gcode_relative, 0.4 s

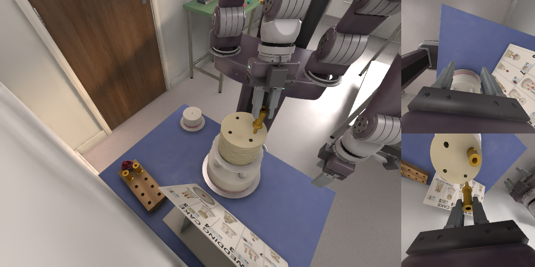R 413 57 434, 29 16 -94, -47 88 1, 23. L 385 280 249, 1 0 -100, 100 -10 1, 60. Base. Camera 760 67 765, -53 -28 -80, -47 88 0

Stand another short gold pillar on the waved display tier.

T1 G91 G1 X-1.1 Y-2.0 Z-14.4 A0.0 B0.0 C0.0 S18.9
